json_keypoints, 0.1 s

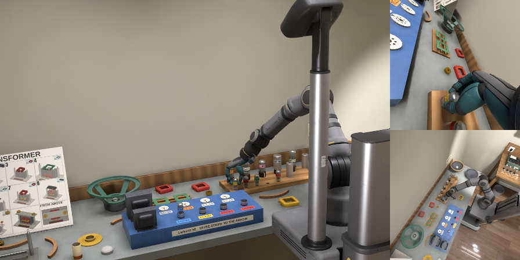R 513 179 56, 0 0 -100, 67 74 0, 17, tips 13 21 104, 18 52 105, 3 50 106. Base. Camera -1118 843 793, 92 -29 -28, -31 -95 -5
{"arm": {"points": [512.8, 179.1, 176.3, 500.8, 164.9, 56.3, 525.8, 192.4, 56.3], "thumb": [12.8, 21.2, 104.5], "index": [18.0, 51.7, 105.3], "middle": [3.0, 50.3, 105.9]}, "base": [0.0, 0.0, 0.000]}

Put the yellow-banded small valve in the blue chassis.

{"arm": {"points": [510.8, 185.4, 202.6, 499.7, 172.1, 82.6, 523.1, 197.6, 82.6], "thumb": [12.7, 21.3, 103.6], "index": [18.0, 47.7, 105.2], "middle": [3.2, 50.0, 105.7]}, "base": [-0.1, 0.0, 0.000]}
